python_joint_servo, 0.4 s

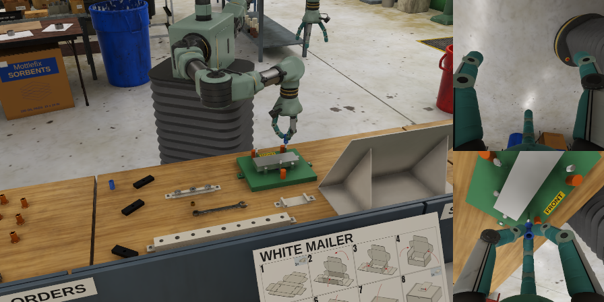R joints 92 56 -92 116 -124 109 76, 437 -273 113, -1 0 -100, -63 77 0, 11, tips 0 -13 146, 11 7 146, -13 7 147. L joints -10 120 5 106 -89 91 -100, 375 476 234, 0 0 -100, 0 -100 0, 142, tips 0 82 147, 71 -41 147, -71 -41 147. Torso joints 371. Base. Camera 684 -1477 788, -31 80 -52, 94 35 -3
right.servo_j([1.610, 0.970, -1.604, 2.024, -2.157, 1.897, 1.331])
right.gripper.move(0.011)
right.move_thumb(0.000, -0.013, 0.146)
right.move_index(0.011, 0.007, 0.146)
right.move_middle(-0.013, 0.007, 0.147)
left.servo_j([-0.174, 2.103, 0.087, 1.855, -1.558, 1.589, -1.745])
left.gripper.move(0.142)
left.move_thumb(0.000, 0.082, 0.147)
left.move_index(0.071, -0.041, 0.147)
left.move_middle(-0.071, -0.041, 0.147)
torso.move(0.371)
base.move(0.000, 0.000, 0.000)

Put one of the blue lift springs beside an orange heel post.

right.servo_j([1.591, 0.970, -1.606, 2.025, -2.167, 1.881, 1.340])
right.gripper.move(0.000)
right.move_thumb(0.000, -0.005, 0.142)
right.move_index(0.000, 0.003, 0.140)
right.move_middle(-0.001, 0.000, 0.140)
